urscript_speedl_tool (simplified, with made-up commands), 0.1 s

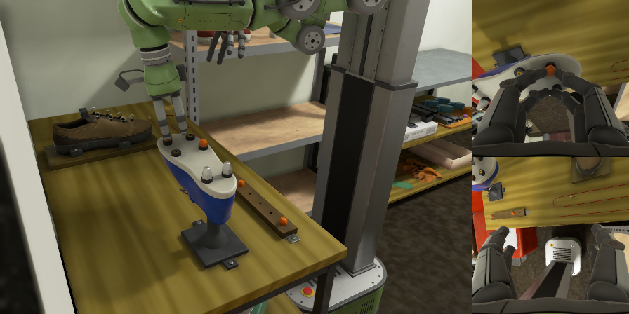R -29 270 1168, -18 87 -45, -44 34 83, 126, tips 18 -74 147, 18 74 147, -18 74 147, -18 -74 147. L -126 336 758, 16 99 4, -24 0 97, 10, tips 18 13 146, 18 -13 147, -18 -7 145, -18 7 145. Base. Camera 538, 1 47 88, 100 -2 0

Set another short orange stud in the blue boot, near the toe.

right: speedl(in_tool([0.002, 0.000, 0.002, 0.00, 0.00, 0.00]), a=5)
right: rq_move(0)
right: set_thumb([0.000, 0.000, 0.000])
right: set_index([0.000, 0.000, 0.000])
right: set_middle([0.000, 0.000, 0.000])
right: set_ring([0.000, 0.000, 0.000])
left: speedl(in_tool([0.004, 0.028, -0.013, -0.23, 0.02, -1.70]), a=5)
left: rq_move(228)
left: set_thumb([-0.002, 0.022, 0.005])
left: set_index([0.000, -0.014, 0.002])
left: set_middle([0.000, 0.000, 0.000])
left: set_ring([0.000, 0.000, 0.000])
set_base([0.000, 0.000, 0.00])
